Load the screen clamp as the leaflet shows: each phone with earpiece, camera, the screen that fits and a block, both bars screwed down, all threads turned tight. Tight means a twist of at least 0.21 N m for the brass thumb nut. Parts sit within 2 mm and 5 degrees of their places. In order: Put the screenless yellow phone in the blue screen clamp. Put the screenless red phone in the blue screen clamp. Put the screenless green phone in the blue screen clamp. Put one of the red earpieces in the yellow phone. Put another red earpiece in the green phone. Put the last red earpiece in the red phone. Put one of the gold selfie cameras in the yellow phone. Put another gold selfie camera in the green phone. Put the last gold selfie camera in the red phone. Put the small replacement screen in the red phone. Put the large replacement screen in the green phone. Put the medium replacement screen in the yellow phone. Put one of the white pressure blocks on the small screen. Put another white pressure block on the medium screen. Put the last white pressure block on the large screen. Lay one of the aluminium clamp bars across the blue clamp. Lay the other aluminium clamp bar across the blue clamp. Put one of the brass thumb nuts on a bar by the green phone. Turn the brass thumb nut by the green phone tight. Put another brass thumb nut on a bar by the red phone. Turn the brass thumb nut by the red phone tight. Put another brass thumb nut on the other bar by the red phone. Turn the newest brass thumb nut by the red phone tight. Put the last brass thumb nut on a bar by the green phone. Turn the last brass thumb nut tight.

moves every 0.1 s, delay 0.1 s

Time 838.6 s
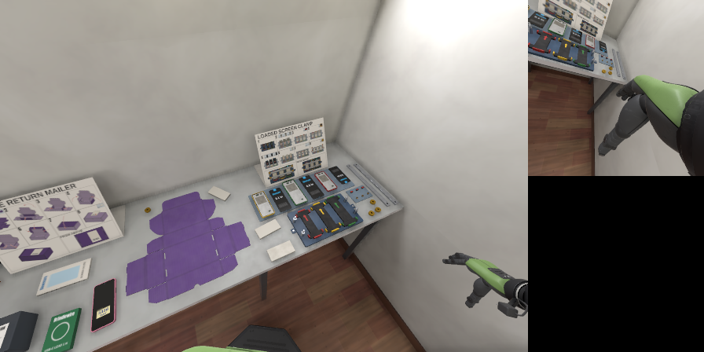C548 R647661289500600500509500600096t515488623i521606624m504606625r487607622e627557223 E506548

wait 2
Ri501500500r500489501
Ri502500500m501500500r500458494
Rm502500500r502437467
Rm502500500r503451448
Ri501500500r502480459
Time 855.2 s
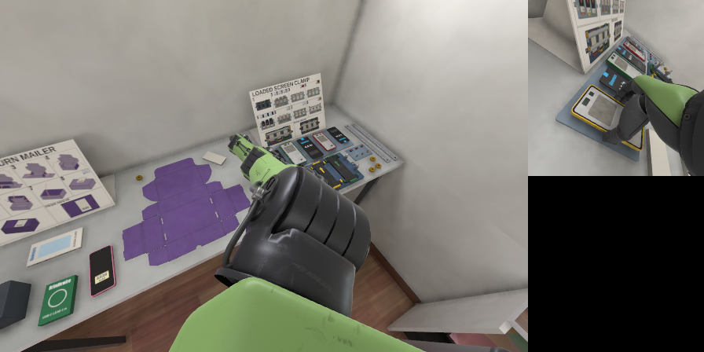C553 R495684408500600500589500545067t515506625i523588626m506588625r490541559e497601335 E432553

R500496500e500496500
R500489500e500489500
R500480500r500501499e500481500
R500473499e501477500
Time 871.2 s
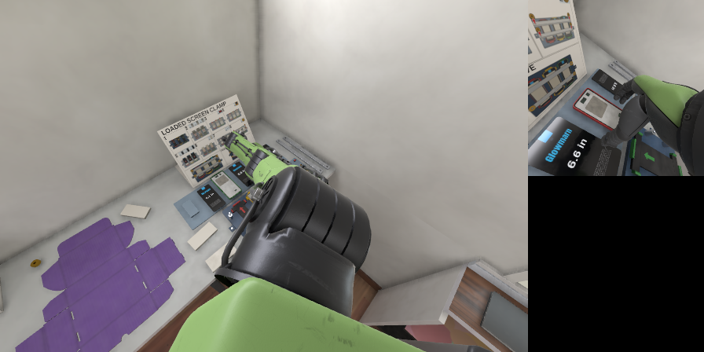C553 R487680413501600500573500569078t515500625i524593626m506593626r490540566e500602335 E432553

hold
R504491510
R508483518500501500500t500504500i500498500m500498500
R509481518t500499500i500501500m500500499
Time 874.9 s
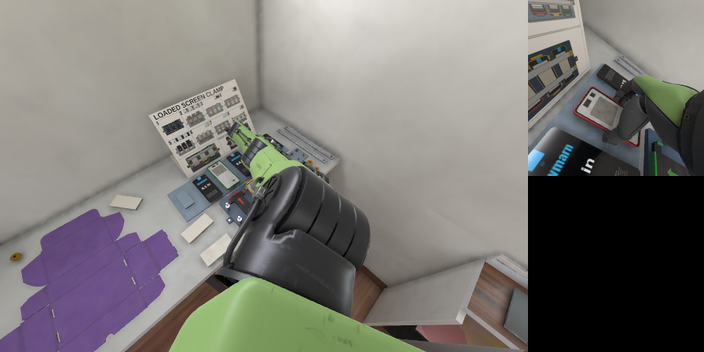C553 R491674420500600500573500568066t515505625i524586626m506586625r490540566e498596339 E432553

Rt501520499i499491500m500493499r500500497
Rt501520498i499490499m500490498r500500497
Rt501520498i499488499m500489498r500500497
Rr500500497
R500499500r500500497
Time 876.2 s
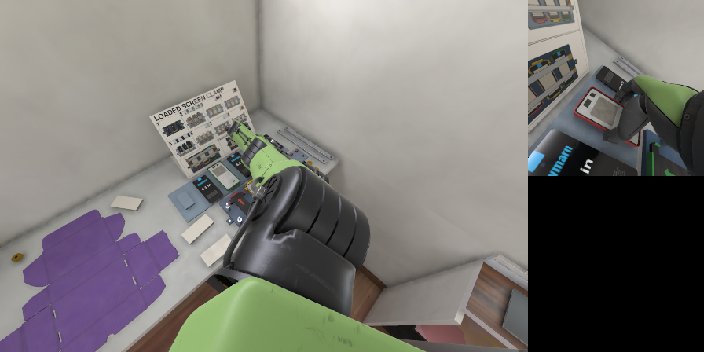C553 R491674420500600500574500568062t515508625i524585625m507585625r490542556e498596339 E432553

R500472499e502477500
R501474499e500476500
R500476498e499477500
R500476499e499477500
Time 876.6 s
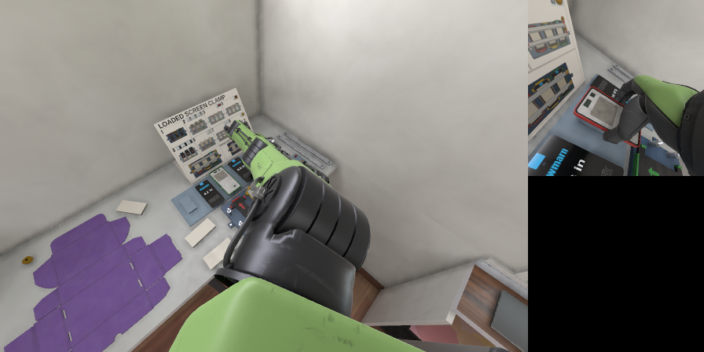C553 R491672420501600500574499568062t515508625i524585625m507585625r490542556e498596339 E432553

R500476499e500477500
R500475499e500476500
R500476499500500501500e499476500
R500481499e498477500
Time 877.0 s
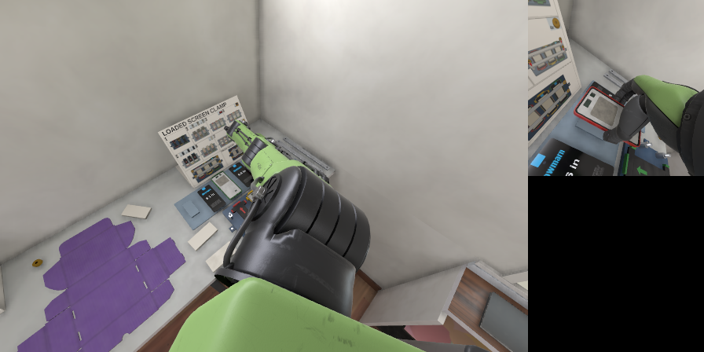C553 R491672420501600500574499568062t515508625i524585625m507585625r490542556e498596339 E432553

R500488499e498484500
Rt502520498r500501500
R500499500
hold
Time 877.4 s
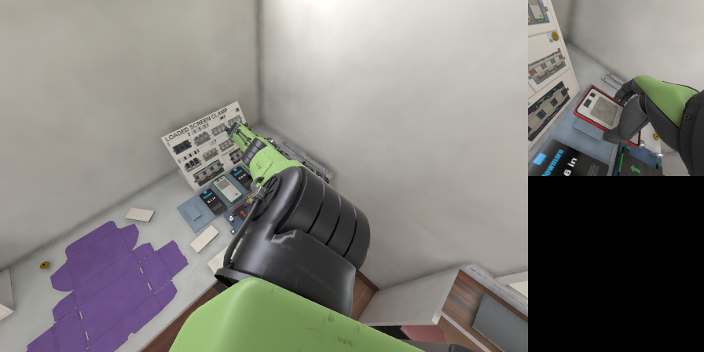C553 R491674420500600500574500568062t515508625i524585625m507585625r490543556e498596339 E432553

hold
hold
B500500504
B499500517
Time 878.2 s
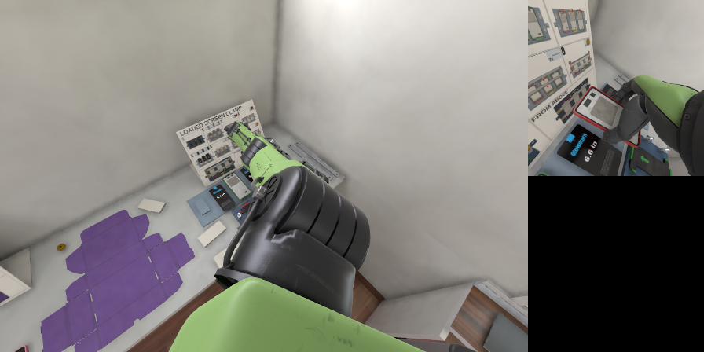C553 R490674420500600500574500568062t515508625i524585625m507585625r490543556e499596339 E432553

R502499500
R504500501
hold
hold
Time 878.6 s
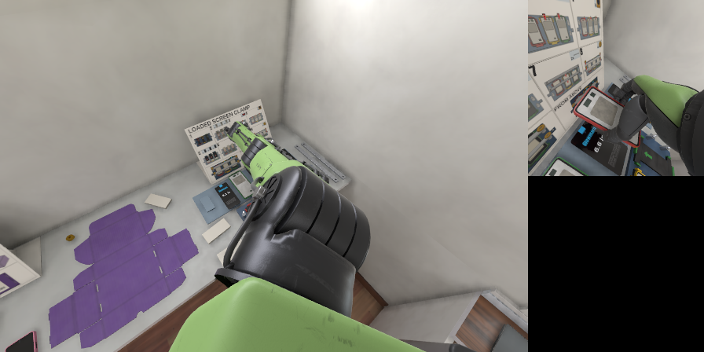C553 R491674420500600500574500568062t515508625i524585625m507585625r490543556e498596339 E432553

hold
hold
hold
hold
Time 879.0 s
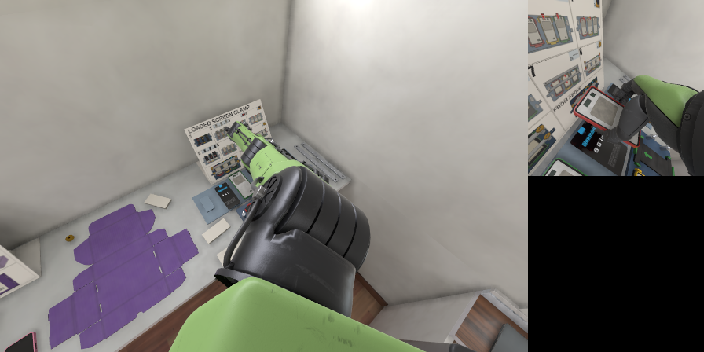C553 R491674420500600500574500568062t515508625i524585625m507585625r490543556e498596339 E432553

R501505492500501498500
R501511482500501496500
R500516471500502495500
R500518464501502496500
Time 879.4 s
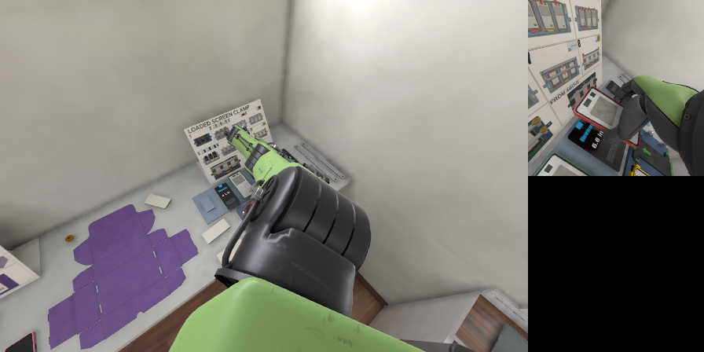C553 R491677415504600500574497567062t515508625i524585625m507585625r490543556e500599337 E432553

R499519458501502497500
R500517456501502497500
R502514454
R505511453501501498500
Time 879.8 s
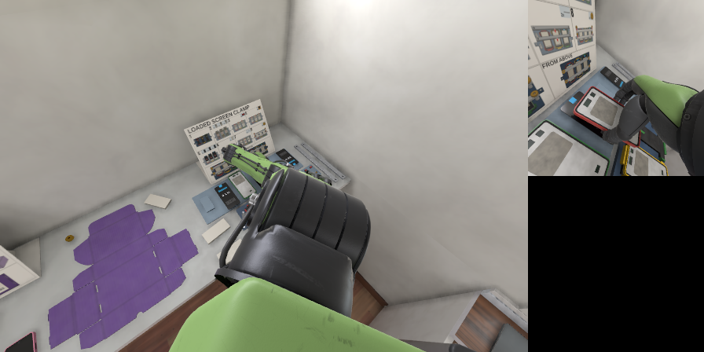C553 R491684398508600501576493565062t515508625i524585625m507585625r490543556e511609329 E432553

R509508451501501498500
R512506450500502498500
R511505449
R508504448499502501500
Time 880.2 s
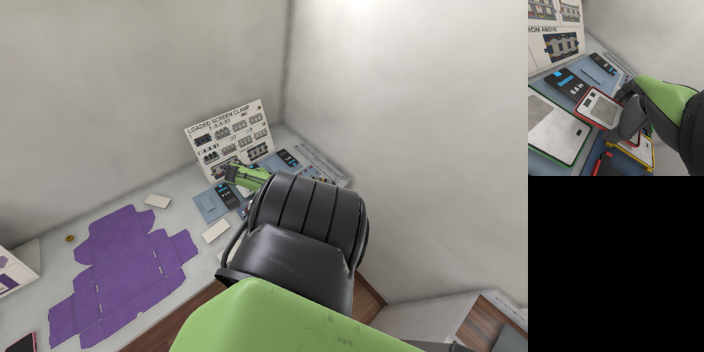C553 R496687378511599503577490563062t515508625i524585625m507585625r490543556e525615320 E432553

R502503447499502504500
R496503448499503506500
R493502457498503506500
R492501467498503505500
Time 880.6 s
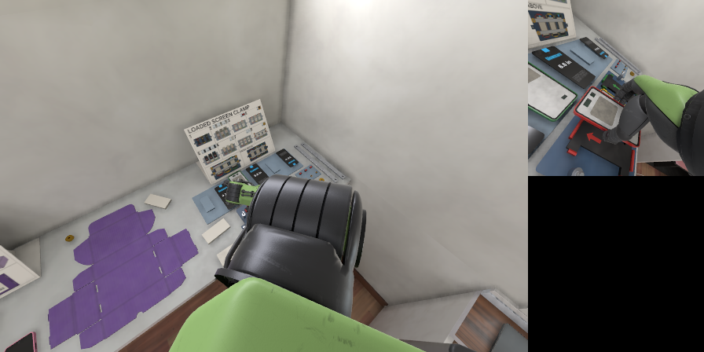C553 R497688357505600502579495561062t515508625i524585625m507585625r490543556e537618311 E432553

R493501478499502504500
R494501486499501503500
R497500493
hold
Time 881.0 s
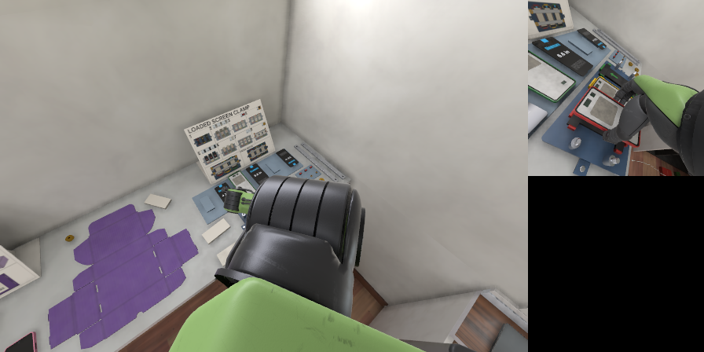C553 R494688349500600500581500559062t515508625i524585625m507585625r490543556e539620306 E432553

hold
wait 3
Rt500520498m499490499
R499500500
hold
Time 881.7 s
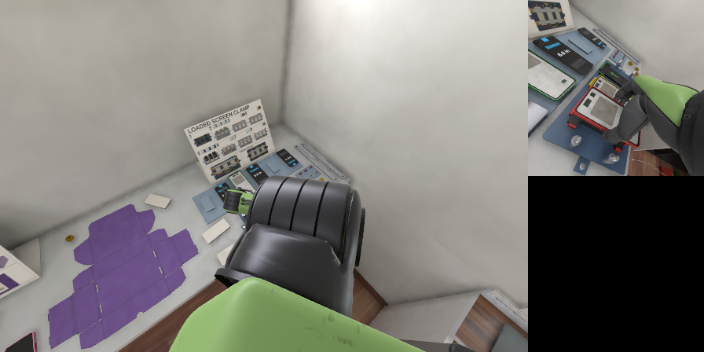C553 R494688348500600500581500559062t515508625i524585625m506585625r490543556e539620305 E432553

hold
hold
R501500499
R501500498500500501500
R501500498
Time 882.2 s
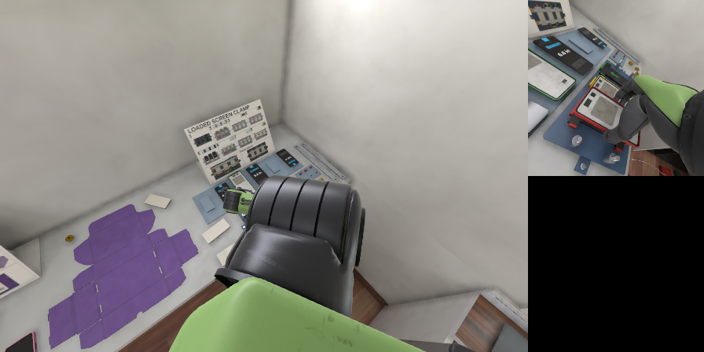C553 R494688349500600500581500559062t515508625i524585625m506585625r490543556e539620305 E432553

hold
R500500500500500500500
hold
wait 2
R500501500
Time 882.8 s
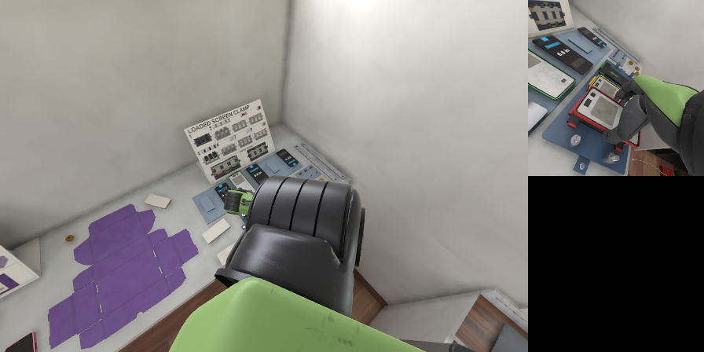C553 R495688348500600500581500559062t515508625i524585625m506585625r490543556e540620305 E432553

R500508500e500509500
R500517499e500518500
R499523499e500524500
R499524500e499524500
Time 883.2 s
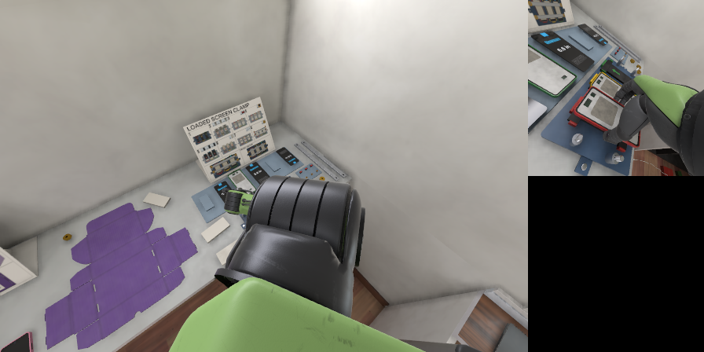C553 R495689348500600500581500559062t515508625i524585625m506585625r490543556e540619305 E432553

R499521500e500522500
R500513499e500515500
hold
hold
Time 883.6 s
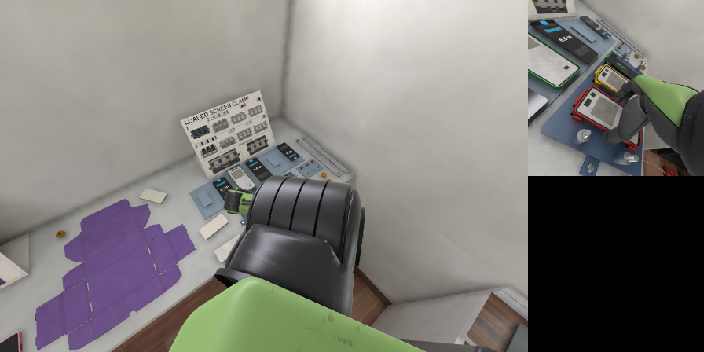C553 R494688348500600500581500559062t515508625i524585625m506585625r490543556e539620305 E432553

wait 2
Rt500516499i500491500m500492499
Rt500506500i500497500m500497500
Rt500499500i500501500m500501500
Rt500498500i500502500m500502500
Rt500497500i500503500m500503500
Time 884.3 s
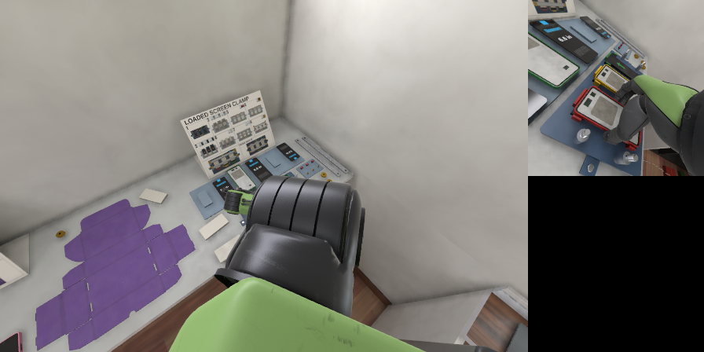C553 R494688348500600500581500559065t515507625i524587625m506587626r490543556e539620305 E432553

Rt500496500i500504500m500504500
Rt500497500
Rr500498504
Rr500497506
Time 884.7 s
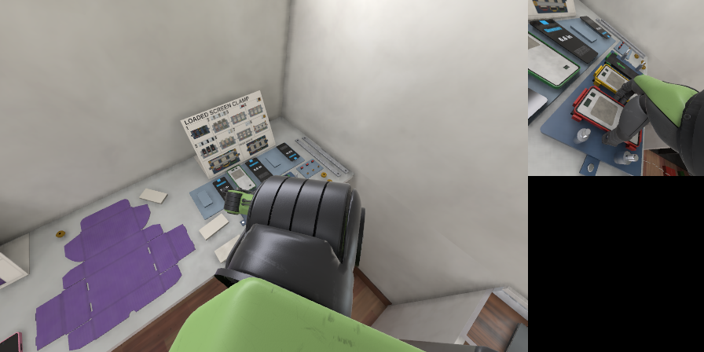C553 R494688348500600500581500559072t515503625i524591625m506591625r490543556e540620305 E432553

Rr500497507
Rr500499505
Rr500500504
hold
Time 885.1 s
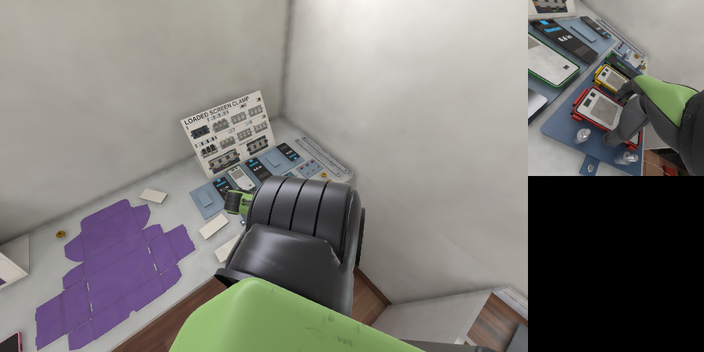C553 R494688348500600500581500559073t515503625i524591625m506591625r490540564e540620305 E432553

hold
R500498500
R500492500e500492500
R500484500e499483500
R500477500e499477500
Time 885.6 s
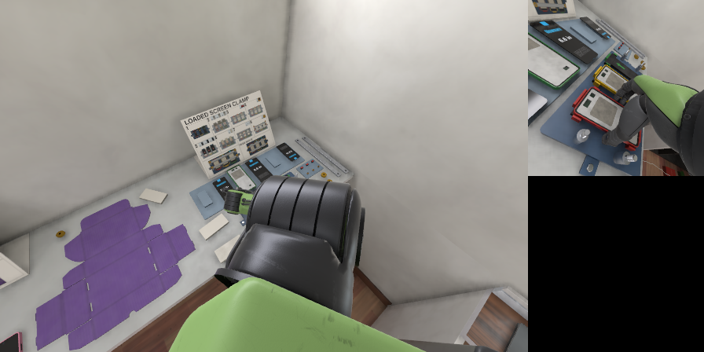C553 R495688348500600500581500559073t515503625i524591625m506591625r490540566e540620305 E432553

R500477500e500477500
R500480500e500480500
R500488500e500488500
R500496500
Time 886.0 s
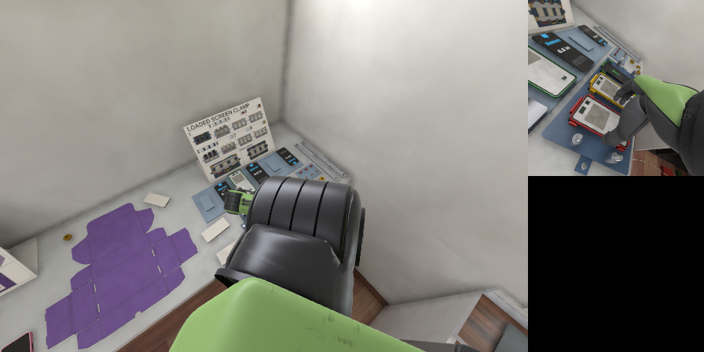C553 R494688348500600500581500559073t515503625i524591625m506591625r490540566e540620305 E432553

hold
hold
hold
R494493508501499500500t500494500i500506500m500505500
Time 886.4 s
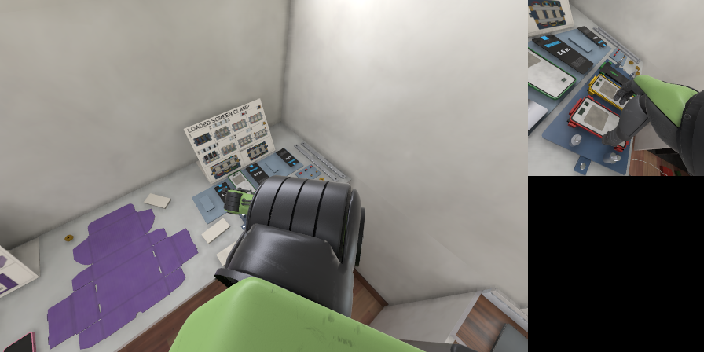C553 R494688348500600500581500559073t515503625i524591625m506591625r490540566e540620305 E432553

R488487518502499500500t500493500m500506500
R481481528503498500500i500505500m500505500
R479480534503498499500
R477484539
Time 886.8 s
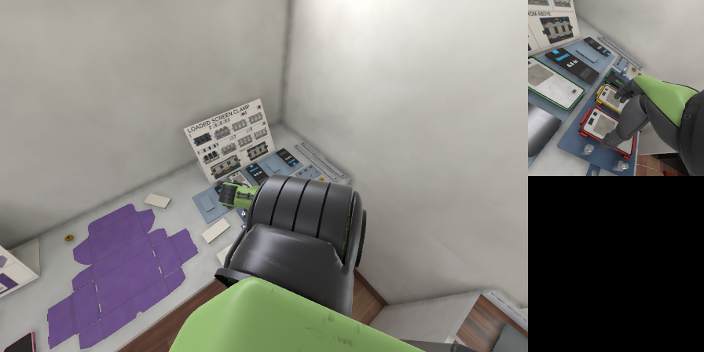C553 R489683356500600503580498561086t515496625i524597625m506597626r490540566e536619309 E432553

R478490542500500498500
R479493543
R481493543499501499500
R481488543499502500500
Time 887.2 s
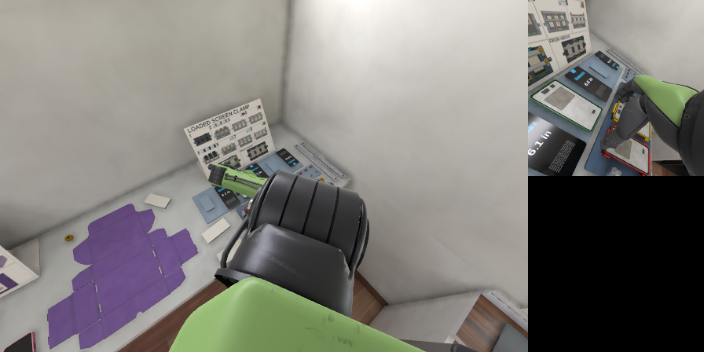C553 R480679374502600503580497561087t515496625i524598625m506597626r490540566e523618317 E432553

R482483541499502501500
R485484534
R490489525499501501500
R494493516
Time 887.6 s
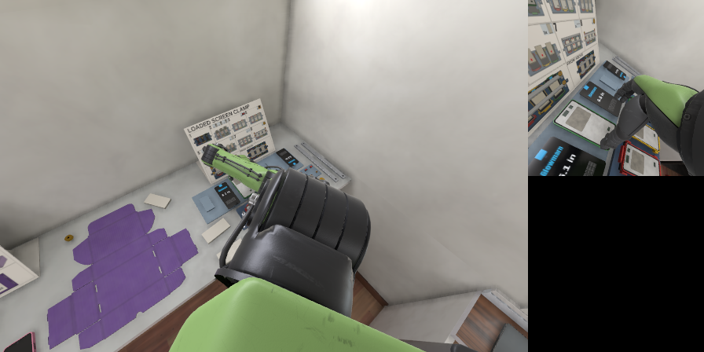C553 R473674389501600501581499559087t515496625i524598625m506597626r490540566e509613325 E432553

R496495509500500501500
R498498504
hold
hold
